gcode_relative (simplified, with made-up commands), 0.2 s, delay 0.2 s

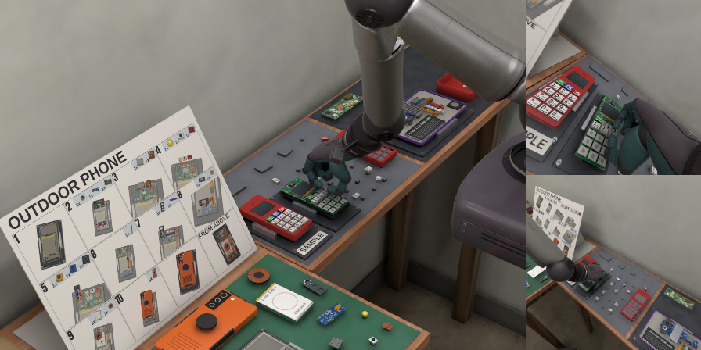R 469 42 32, 0 0 -100, 100 -3 0, 4, tips 17 33 106, 18 61 108, 6 43 73, -10 41 63, -21 39 58. Base. Camera -335 1189 1071, 52 -62 -58, -78 -63 -2

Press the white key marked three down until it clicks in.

G91 G1 X0.2 Y0.0 Z4.3 A-0.2 B-0.4 C7.4 S7.9
M100 (ring) 0.0 -1.0 0.2
